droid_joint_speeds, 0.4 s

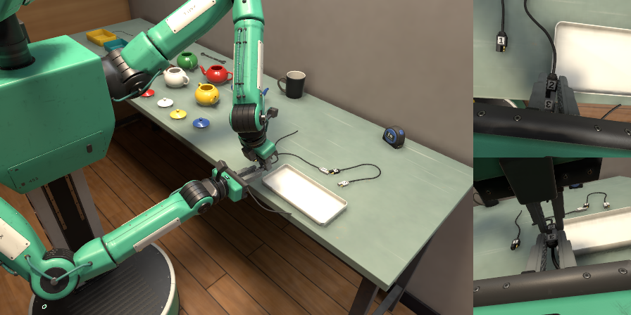R joints 41 -14 -77 79 -132 16 -11, 406 437 61, 9 99 -9, 100 -9 0, 16. L joints -27 128 -2 130 80 -60 -38, 409 477 69, 3 37 -93, 100 -9 0, 16. Torso joints 609. Camera 956 -152 759, -57 53 -63, 68 73 0

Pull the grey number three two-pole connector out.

[-0.04, 0.08, 0.03, 0.12, -0.03, 0.05, 0.00, 1.00, 0.00, 0.00, 0.00, 0.00, 0.00, 0.00, 0.00, 1.00, 0.000]
